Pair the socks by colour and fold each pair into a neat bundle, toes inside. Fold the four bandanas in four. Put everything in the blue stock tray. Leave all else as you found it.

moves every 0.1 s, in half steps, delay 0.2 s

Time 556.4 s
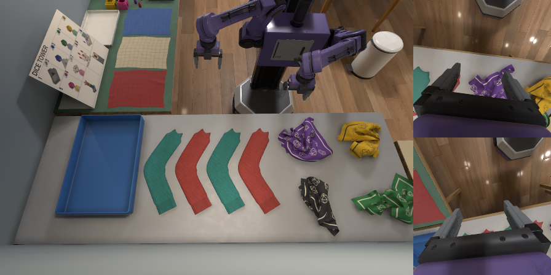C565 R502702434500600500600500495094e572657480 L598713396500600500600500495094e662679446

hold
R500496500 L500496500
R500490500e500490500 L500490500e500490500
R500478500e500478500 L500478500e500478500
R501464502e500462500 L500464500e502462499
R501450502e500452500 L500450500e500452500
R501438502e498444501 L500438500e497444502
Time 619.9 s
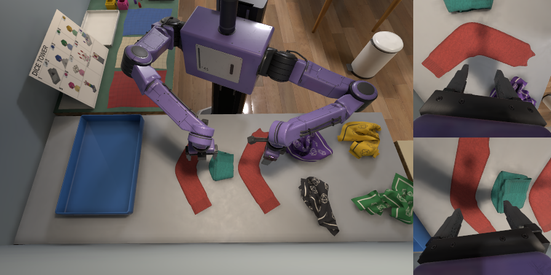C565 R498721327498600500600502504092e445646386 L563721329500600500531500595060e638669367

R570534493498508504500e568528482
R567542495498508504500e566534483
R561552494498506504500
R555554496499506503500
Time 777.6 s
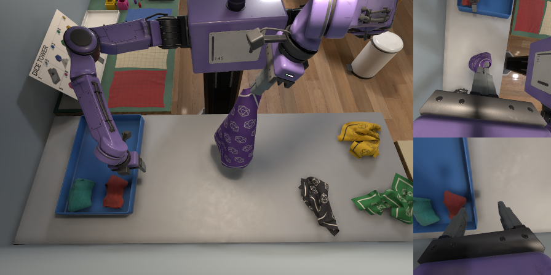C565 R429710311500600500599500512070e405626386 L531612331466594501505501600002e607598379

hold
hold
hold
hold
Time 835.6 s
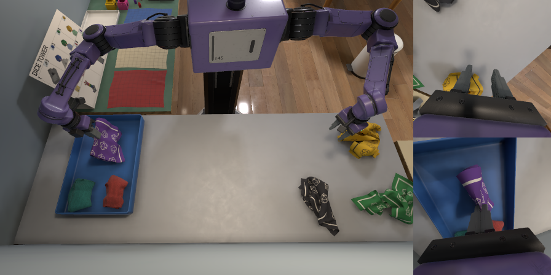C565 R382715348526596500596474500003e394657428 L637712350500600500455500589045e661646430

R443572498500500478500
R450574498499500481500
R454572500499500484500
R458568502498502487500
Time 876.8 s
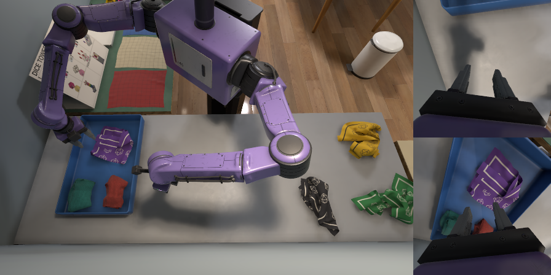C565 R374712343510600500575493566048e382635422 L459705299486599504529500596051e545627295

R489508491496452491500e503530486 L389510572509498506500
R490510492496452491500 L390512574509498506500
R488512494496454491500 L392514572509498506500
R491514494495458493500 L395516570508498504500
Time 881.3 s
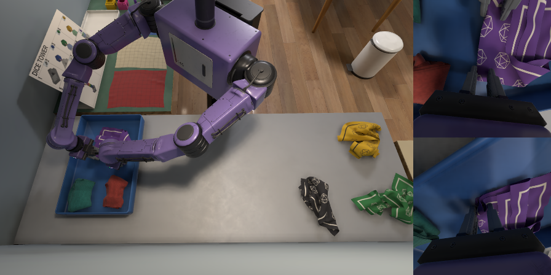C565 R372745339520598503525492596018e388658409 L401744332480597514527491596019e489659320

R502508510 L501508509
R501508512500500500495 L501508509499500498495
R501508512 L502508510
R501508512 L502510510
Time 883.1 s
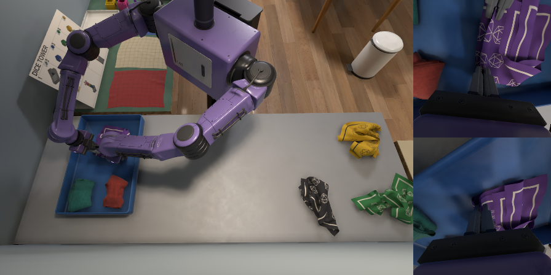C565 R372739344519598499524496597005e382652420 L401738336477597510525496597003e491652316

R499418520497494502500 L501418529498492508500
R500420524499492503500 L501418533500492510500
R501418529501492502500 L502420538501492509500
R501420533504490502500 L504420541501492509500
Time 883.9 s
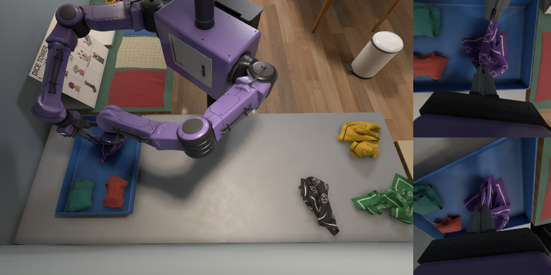C565 R373712351514599497516501599006e378638435 L402712347466594505516501599003e495635312

R500440546501488502500 L503442557502490510500
R499444552502488503500 L503446564502490510500
R500448556502490503500 L501448568501490512500
R501456558502490503500 L500454570500490510500
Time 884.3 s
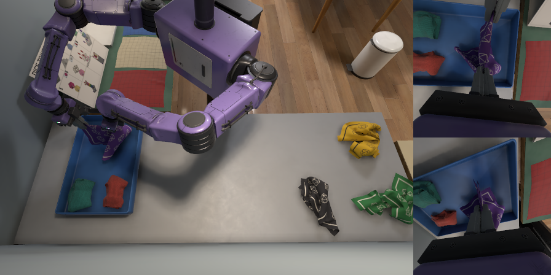C565 R373702358513599498510501600006e378634443 L402702355461592504510500600003e495630314

R501462558501490502500 L501460568500490510500
R501470550501490502500 L501468560501490509500
R500478542 L500478546500492507500
R500488524501496502500 L501486529
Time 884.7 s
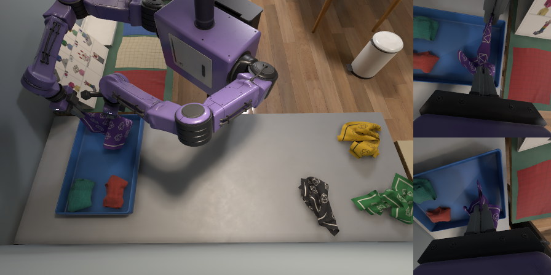C565 R373695368511599499504501600006e378632452 L402694367456590502504500600003e492625318

R501494512
L501498504501500502500
hold
hold
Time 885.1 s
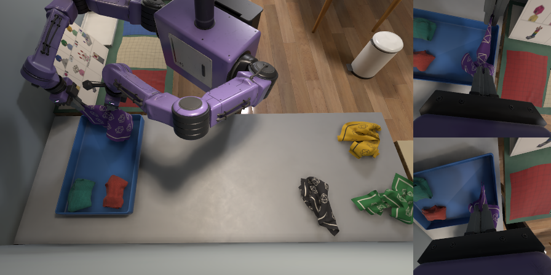C565 R372692372510599500502500600006e379632455 L402692372453588500502500600003e491624319

hold
hold
hold
hold
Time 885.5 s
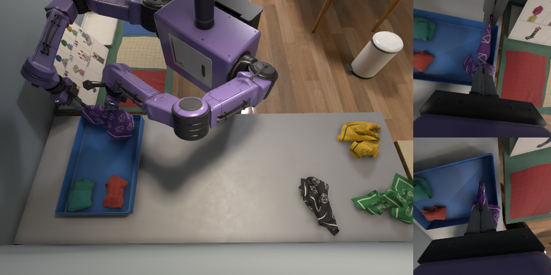C565 R373692372510599499502500600006e379632455 L403692372453588501502500600003e491624319

hold
hold
hold
hold
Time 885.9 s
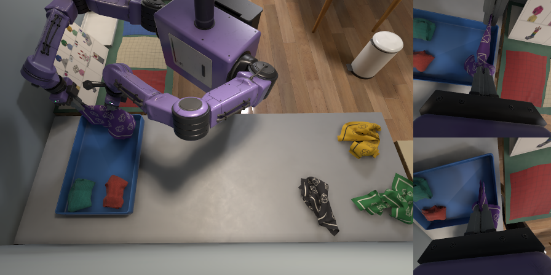C565 R373692372510599500502500600006e379632455 L402692372453588501502500600003e491624319

hold
hold
hold
hold
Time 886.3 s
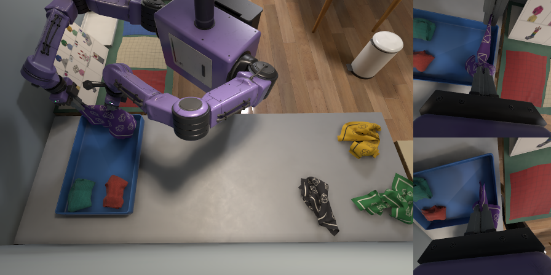C565 R373692372510599500502500600006e379632455 L402692372453588501502500600003e491624319

hold
hold
hold
hold
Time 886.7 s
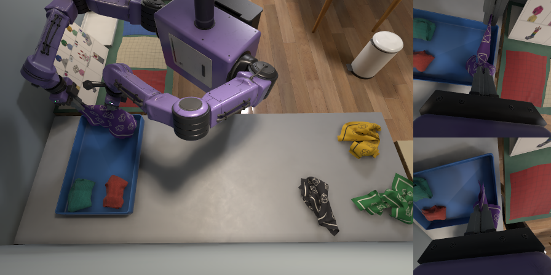C565 R373692372510599500502500600006e379632455 L402692372453588501502500600003e491624319

hold
hold
hold
hold
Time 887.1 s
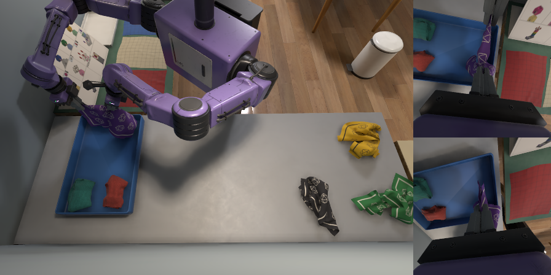C565 R373692372510599500502500600006e379632455 L402692372453588501502500600003e491624319

hold
hold
hold
hold
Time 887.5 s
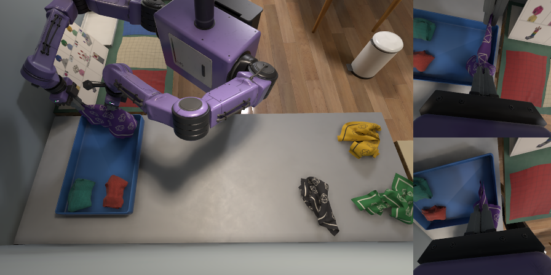C565 R372692372510599500502500600006e379632455 L402692372453588501502500600003e491624319

hold
hold
hold
hold
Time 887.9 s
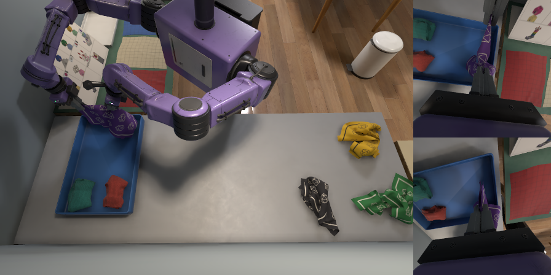C565 R373692372510599500502500600006e379632455 L402692372453588501502500600003e491624319

hold
hold
hold
hold
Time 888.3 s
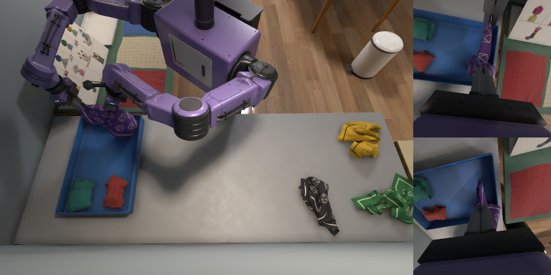C565 R373692372510599500502500600006e379632455 L402692372453588501502500600003e491624319

hold
hold
hold
hold
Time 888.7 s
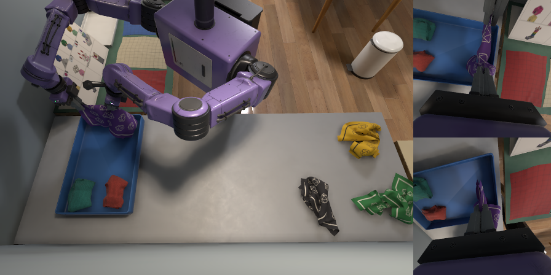C565 R373692372510599500502500600006e379632455 L402692372453588501502500600003e491624319

hold
hold
hold
hold
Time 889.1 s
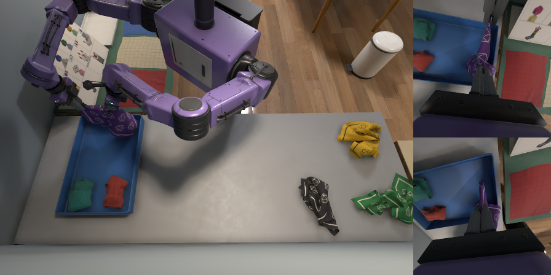C565 R373692372510599500502500600006e379632455 L402692372453588501502500600003e491624319

hold
hold
hold
hold
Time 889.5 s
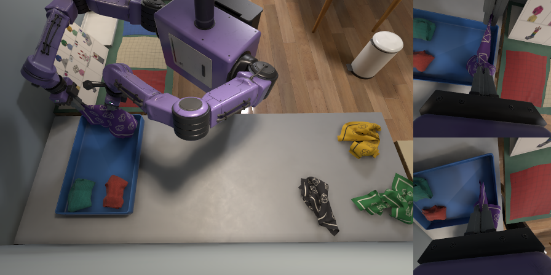C565 R373692372510599500502500600006e379632455 L403692372453588501502500600003e491624319

hold
hold
hold
hold
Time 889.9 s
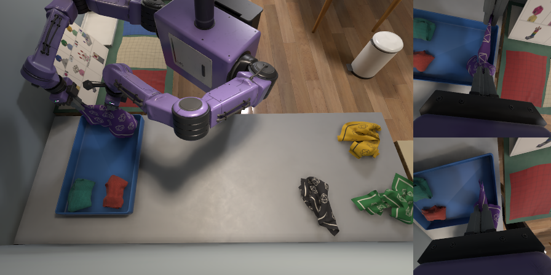C565 R373692372510599500502500600006e379632455 L402692372453588501502500600003e491624319

hold
hold
hold
hold
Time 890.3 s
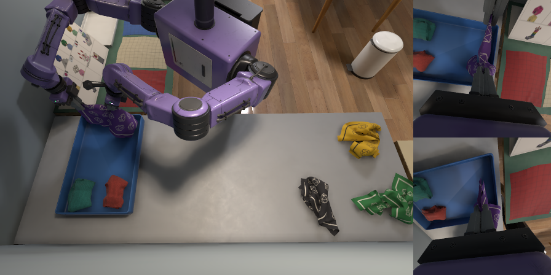C565 R373692372510599500502500600006e379632455 L402692372453588501502500600003e491624319

hold
hold
hold
hold
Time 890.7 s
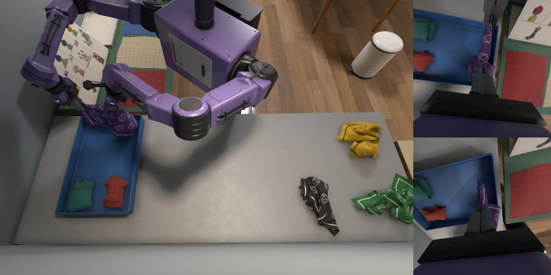C565 R373692372510599500502500600006e379632455 L402692372453588501502500600003e491624319

hold
hold
hold
hold
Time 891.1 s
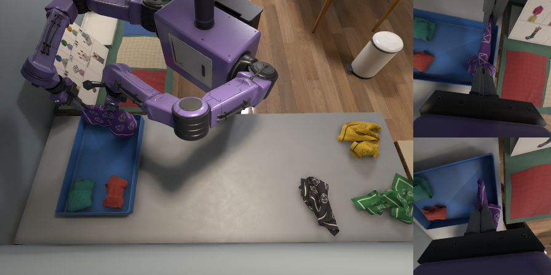C565 R373692372510599500502500600006e379632455 L403692372453588501502500600003e491624319

hold
hold
hold
hold
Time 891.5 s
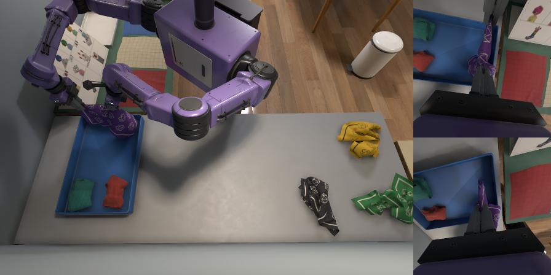C565 R373692372510599500502500600006e379632455 L402692372453588501502500600003e491624319

hold
hold
hold
hold
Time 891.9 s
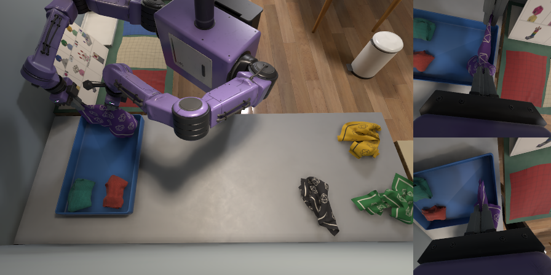C565 R373692372510599500502500600006e379632455 L403692372453588501502500600003e491624319

hold
hold
hold
hold
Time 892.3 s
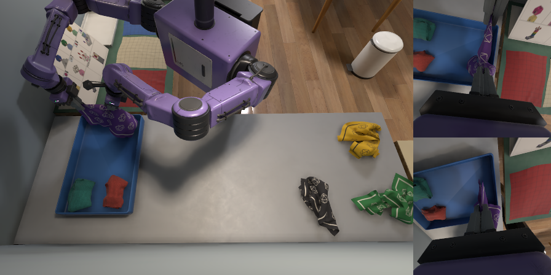C565 R373692372511599500502499600006e379632455 L402692372453588501502500600003e491624319

hold
hold
hold
hold
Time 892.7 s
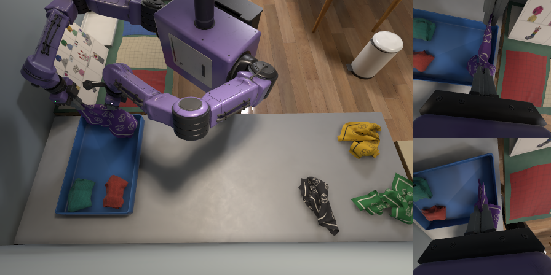C565 R373692372510599500502500600006e379632455 L402692372453588501502500600003e491624319

hold
hold
hold
hold
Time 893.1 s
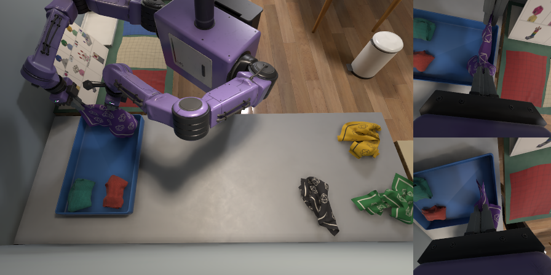C565 R373692372510599500502500600006e379632455 L402692372453588501502500600003e491624319

hold
hold
hold
hold
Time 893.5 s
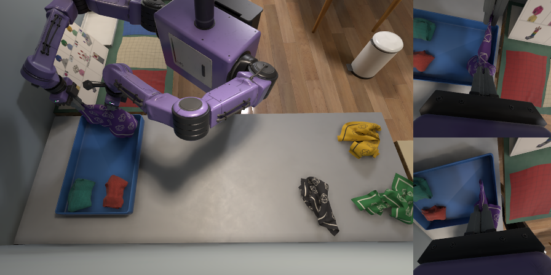C565 R372692372510599500502500600006e379632455 L402692372453588501502500600003e491624319

hold
hold
hold
hold
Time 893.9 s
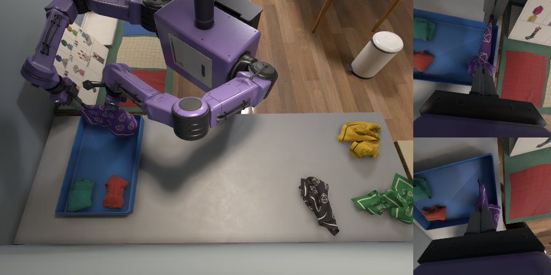C565 R372692372510599500502500600006e379632455 L402692372453588501502500600003e491624319

hold
hold
hold
hold
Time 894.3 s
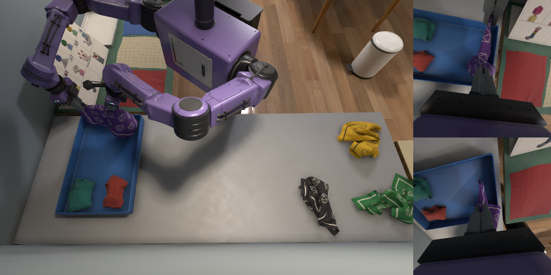C565 R373692372510599500502500600006e379632455 L402692372453588501502500600003e491624319

hold
hold
hold
hold
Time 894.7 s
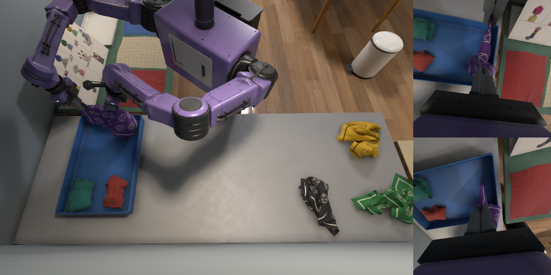C565 R373692372510599500502500600006e379632455 L403692372453588501502500600003e491624319

hold
hold
hold
hold
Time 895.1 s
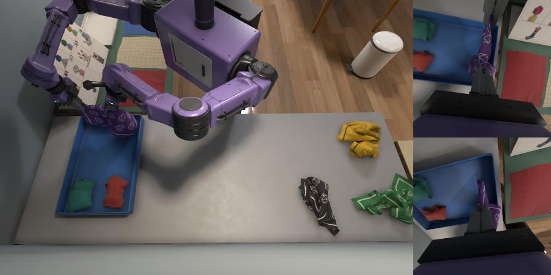C565 R373692372510599500502500600006e379632455 L403692372453588501502500600003e491624319

hold
hold
hold
hold
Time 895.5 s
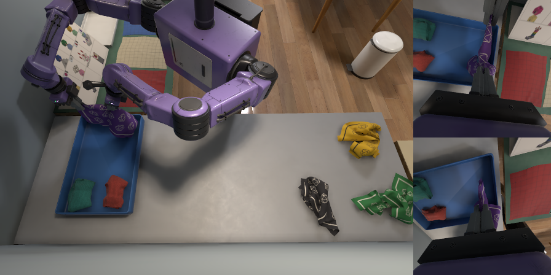C565 R372692372510599500502500600006e379632455 L402692372453588501502500600003e491624319

hold
hold
hold
hold
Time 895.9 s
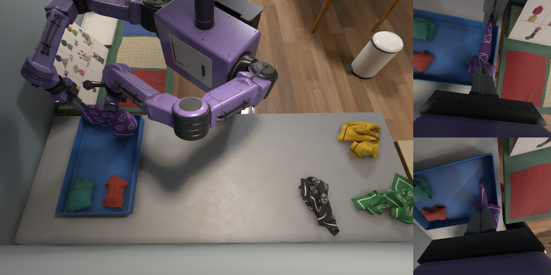C565 R373692372510599500502500600006e379632455 L403692372453588501502500600003e491624319

hold
hold
hold
hold
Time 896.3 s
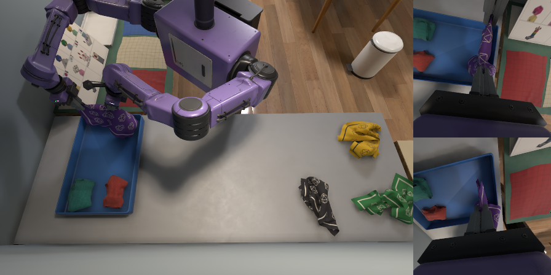C565 R373692372510599500502500600006e379632455 L402692372453588501502500600003e491624319

hold
hold
hold
hold
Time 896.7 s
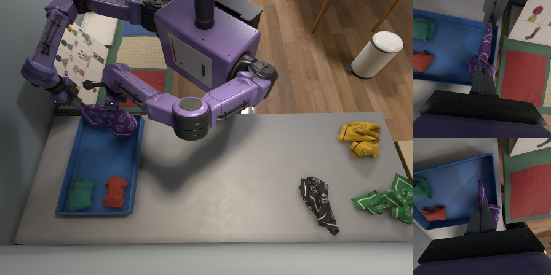C565 R373692372512599501502498600006e379632454 L402692372453588501502500600003e491624319

hold
hold
hold
hold
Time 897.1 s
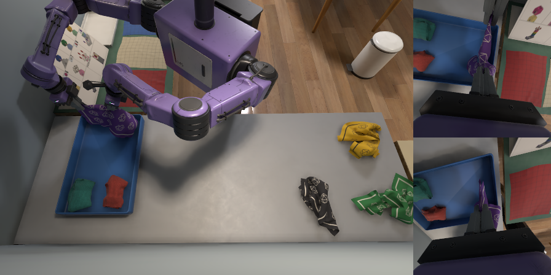C565 R373692372510599500502500600006e379632455 L402692372453588501502500600003e491624319

hold
hold
hold
hold
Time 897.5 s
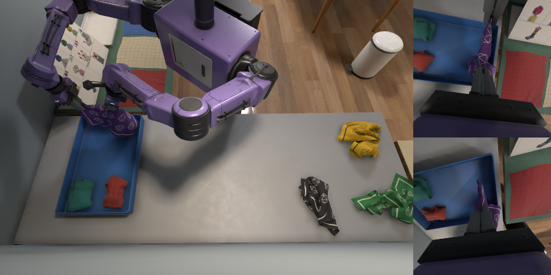C565 R373692372510599500502500600006e379632455 L402692372453588501502500600003e491624319

hold
hold
hold
hold
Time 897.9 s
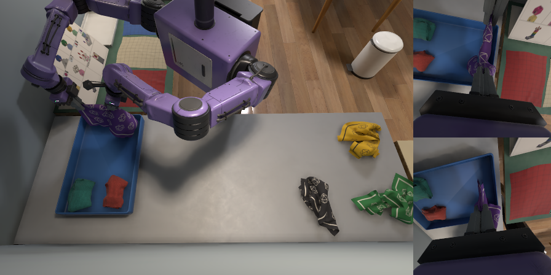C565 R373692372510599500502500600006e379632455 L402692372453588501502500600003e491624319

hold
hold
hold
hold
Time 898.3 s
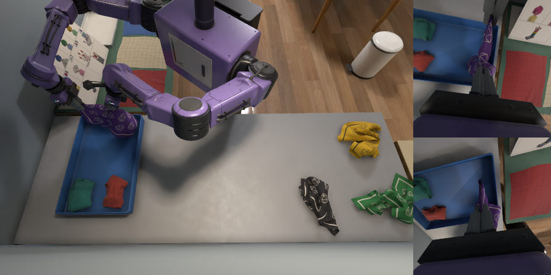C565 R373692372510599500502500600005e379632455 L402692372453588501502500600003e491624319

hold
hold
hold
hold
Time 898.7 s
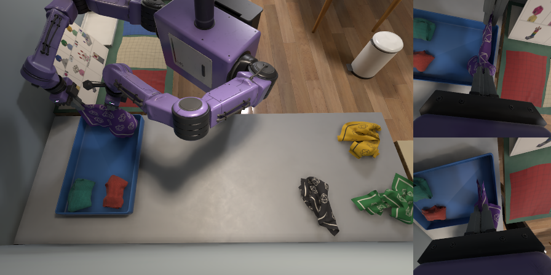C565 R372692372510599500502500600005e379632455 L402692372453588501502500600003e491624319

hold
hold
hold
hold
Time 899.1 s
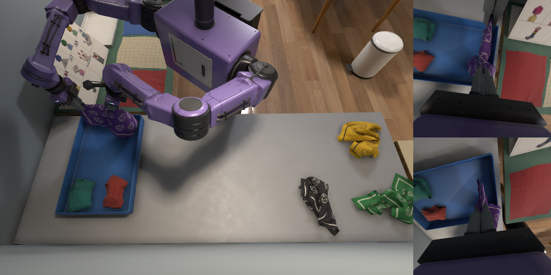C565 R373692372510599500502500600006e379632455 L402692372453588501502500600003e491624319

hold
hold
hold
hold
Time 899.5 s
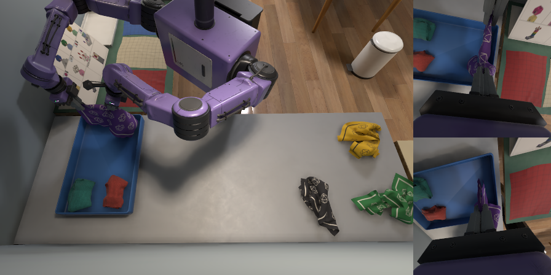C565 R373692372510599500502500600006e379632455 L402692372453588501502500600003e491624319

hold
hold
hold
hold
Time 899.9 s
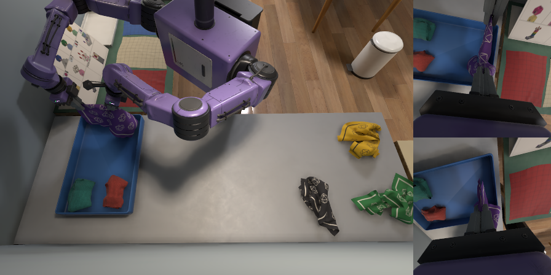C565 R373692372510599500502500600006e379632455 L402692372453588501502500600003e491624319

hold
hold
hold
hold
